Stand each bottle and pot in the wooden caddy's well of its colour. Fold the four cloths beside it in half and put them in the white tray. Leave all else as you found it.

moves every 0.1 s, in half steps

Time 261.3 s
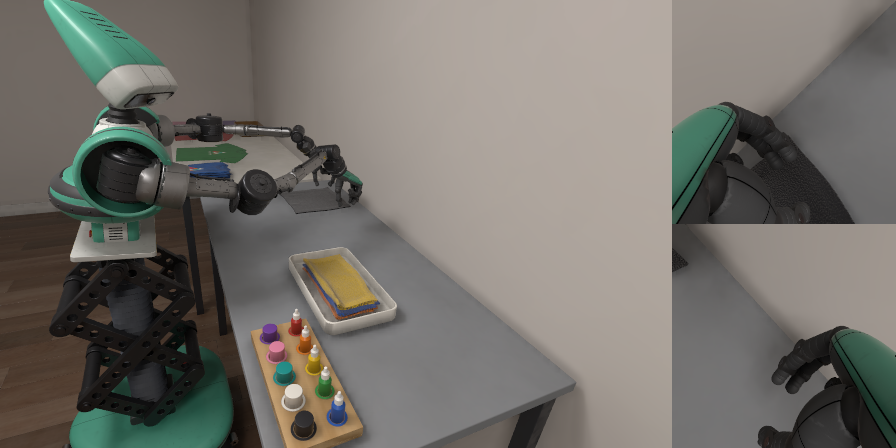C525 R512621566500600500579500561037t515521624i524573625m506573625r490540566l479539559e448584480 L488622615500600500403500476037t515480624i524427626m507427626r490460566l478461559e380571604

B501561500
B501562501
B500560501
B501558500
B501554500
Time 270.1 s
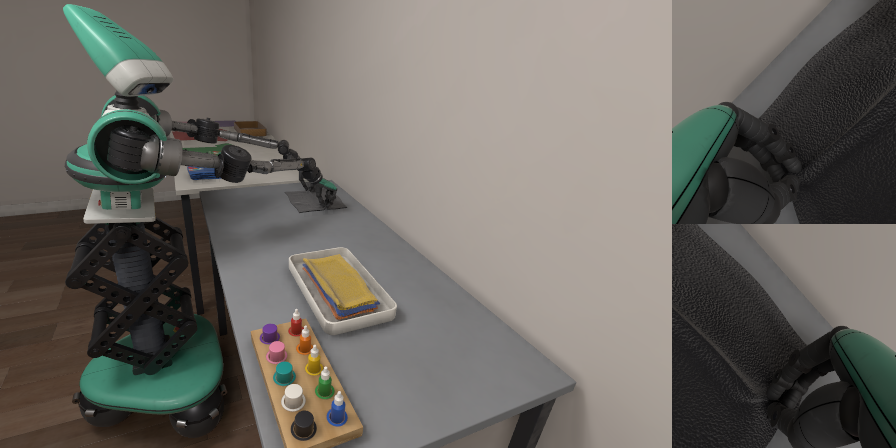C525 R493645618503600501579497561000t515541623i523556625m506557624r490543556l478542551e420583536 L469648667502600501403502477000t516456621i524442625m506444624r490457556l478458551e363582646

R500472497e512486489 L499472501500498500500
R500466497499500501500e516482485 L499466501t502480491
R498460496 L497460500499500501500
R498456496499500501500 L497456497i497514495
R498452496 L496452499
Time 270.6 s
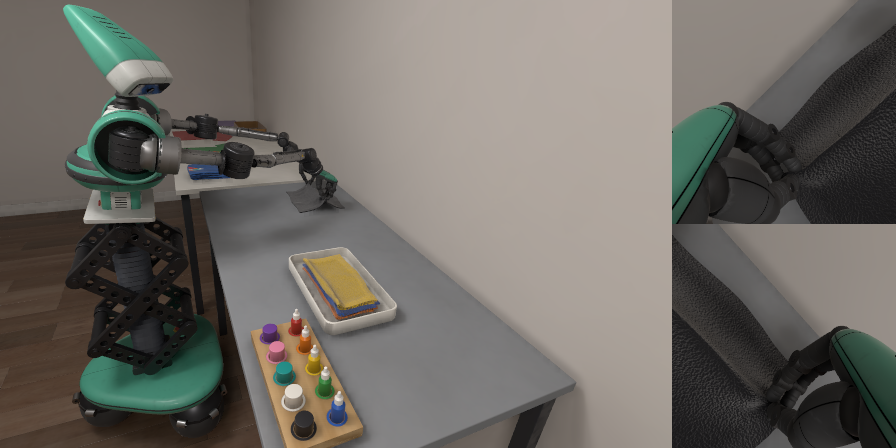C525 R492636617502600500579498561000t516541623i523555624m506557624r490543556l478542551e424579532 L469639666501600500403501477000t516455622i524441625m505444624r490457556l478458551e362579649

R497450495499500501500 L494452497
R497450495 L496450496500500503500t502480490m500511495e495472509
R495450493500500503500 L496450496
R494450489 L494448495
R489452488m499487494 L488450492
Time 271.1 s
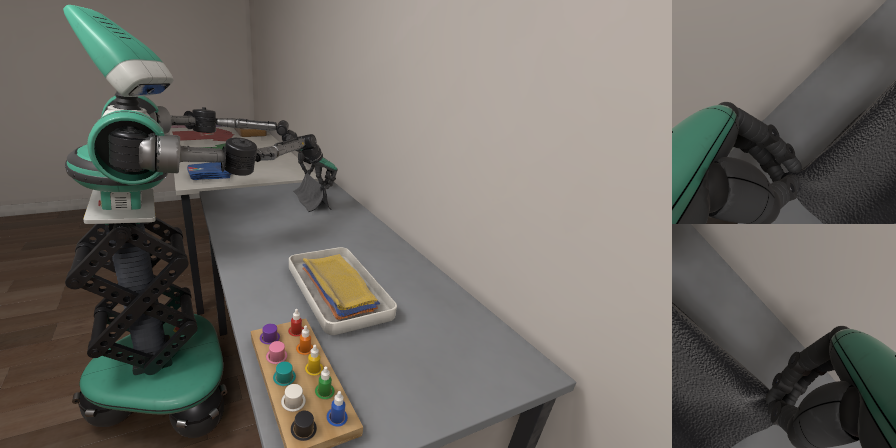C525 R491623616500600500579500561000t517545622i522551623m506557624r490543556l478542551e428575527 L468626665500600500403500476000t516455622i524441626m506444624r490457556l478458551e360573651

R488450487500502500500 L485450489i497515494
R485450484 L484450488500502500500
R483450483t502520490 L482450487
R483452483499502501500e511476475 L484450485
R486456485e507478480 L485454487
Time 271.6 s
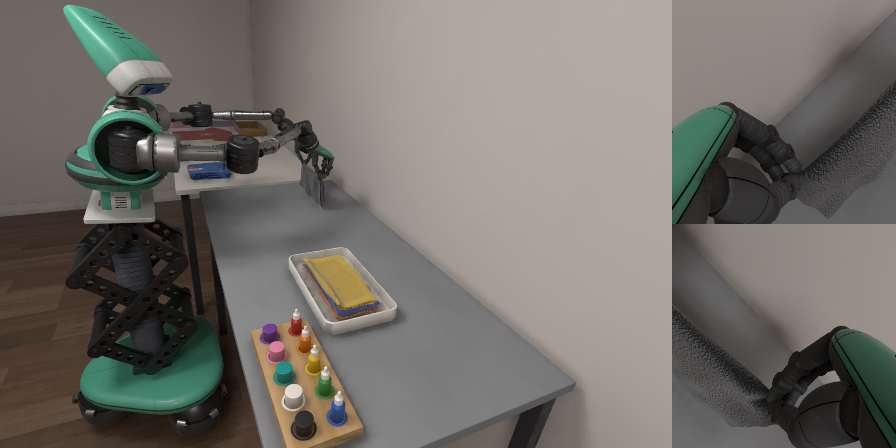C525 R487611612500600500580500560000t517544622i522552623m506557625r490543556l478542551e432570519 L464613662501600500403501477000t516455622i523441625m506444624r490457556l478458551e355568655

R488462487e508482483 L485462489499502501500
R491474489e505492488 L490472493
R495484493e501500493 L494482497
R498490496 L497490500
L497498500
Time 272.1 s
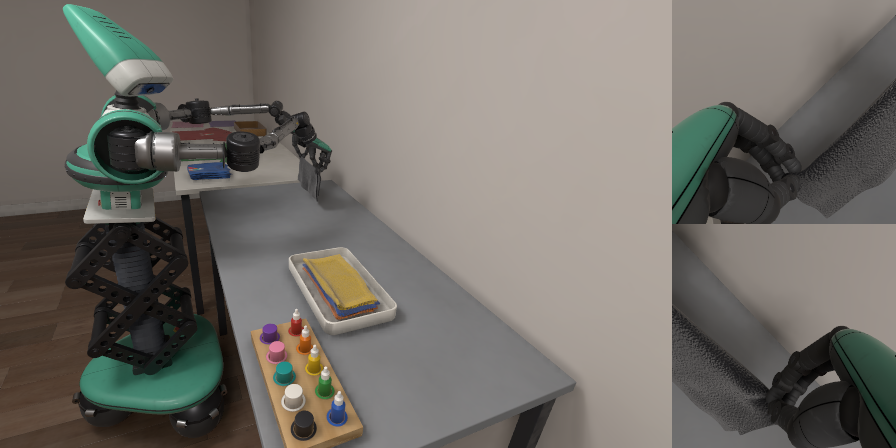C525 R485604610500600500580500560000t517544622i522552623m506557625r490543556l478542551e433568517 L462607660500600500402500478000t516455622i523441626m506444624r490457556l478458551e354565656

hold
hold
hold
hold
hold
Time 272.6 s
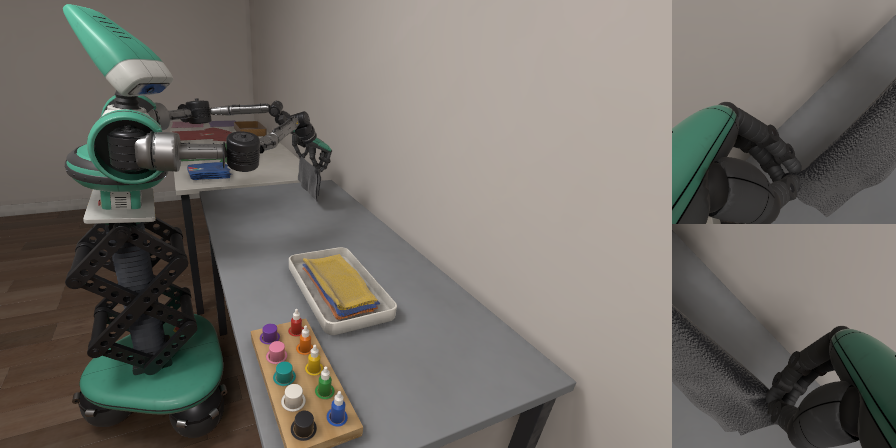C525 R485604610500600500580500560000t517544622i522552623m506557625r490543556l478542551e433568517 L462607659500600500402500478000t516455622i523441626m506444624r490457556l478458551e353565656

hold
hold
hold
hold
hold
